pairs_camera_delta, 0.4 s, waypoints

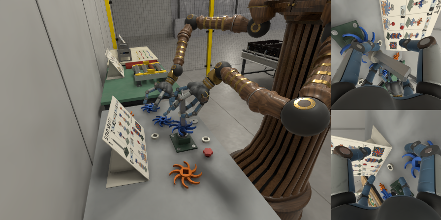R -69 -19 1160, -51 86 -8, 86 51 3, 127, tips 0 -68 179, 80 0 179, 0 79 179, -67 0 179. L 77 -6 944, -68 64 36, -53 -9 -84, 82, tips 0 62 179, 40 3 181, -1 -40 180, -63 0 179. Base. Camera 669, -6 -88 -48

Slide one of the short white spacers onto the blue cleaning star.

R: position x=+0 y=+0 z=+0 grip=+1 index index_x=+0 index_y=+0 index_z=+0 middle middle_x=+0 middle_y=+0 middle_z=+0 ring ring_x=+0 ring_y=+0 ring_z=+0 | L: position x=+4 y=+51 z=+27 rotation rx=+0.0 ry=+0.1 rz=+0.0 grip=-16 index index_x=-14 index_y=-11 index_z=-5 middle middle_x=+11 middle_y=+14 middle_z=-6 ring ring_x=+0 ring_y=+0 ring_z=+0 | base forward=+0 left=+0 turn_left=+0.0
